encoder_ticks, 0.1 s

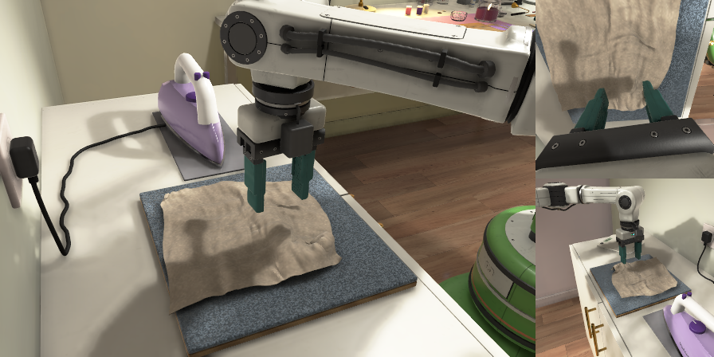R joints -6 84 87 80 -84 -92 -143, 767 -322 97, 0 0 -100, -93 36 0, 55. Torso joints 387. Camera 1152 -19 430, -65 -54 -54, -65 76 2
1977,3006,3035,2963,1096,1002,426,55,387

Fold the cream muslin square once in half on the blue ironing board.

1966,3001,3037,2977,1101,1002,410,55,387
